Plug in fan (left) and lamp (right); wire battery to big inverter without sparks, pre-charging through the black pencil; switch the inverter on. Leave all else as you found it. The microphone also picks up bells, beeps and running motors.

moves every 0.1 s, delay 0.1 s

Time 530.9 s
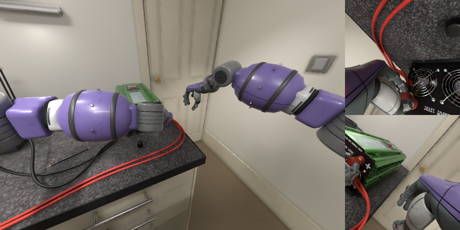C529 R522552379490597523445475580029t515525624i524570626m506569625r490540566e587526292 L482554366459500591441424473012t525467623i523438625m506442624r490458556e422521290 E500529

L499503498492499516500t486475489m500504497
L499500500503500494500t485476490i499514495
Lt484477490
Lt483476490
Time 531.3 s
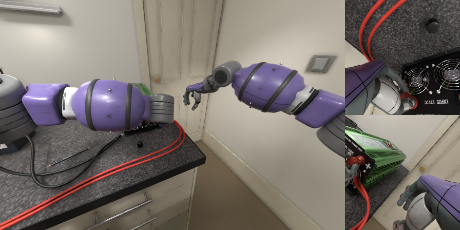C529 R522552379490597523445475580029t515525624i524570626m506569625r490540566e586526292 L482554366459500591455413479011t525466623i525438625m505443623r490457556e426517292 E500529

hold
Lt484477490m501506497
R501500498 Lt493488496i498508498m501504499
R503498493 Lt499499500i500501500m500501500
